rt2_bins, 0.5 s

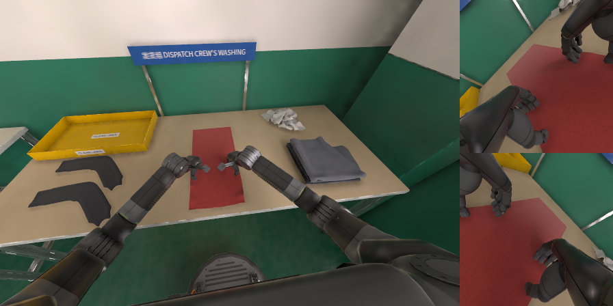R 516 -90 28, 0 0 -100, 97 25 0, 50, tips 15 15 124, 21 79 125, 4 80 125, -12 80 122, -27 82 110. L 518 89 27, 0 0 -100, -96 27 0, 49, tips 15 -15 124, 21 -79 126, 4 -79 125, -13 -80 122, -28 -82 109. Base. Head -8 48. Camera 72 -11 653, 66 -9 -75, -14 -99 0

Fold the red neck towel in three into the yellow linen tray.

0 128 128 119 128 128 128 123 128 128 128 128 128 128 128 128 128 128 128 128 128 128 128 128 128 119 128 128 128 124 128 128 128 128 128 128 128 128 128 128 128 128 128 128 128 128 128 128 128 128
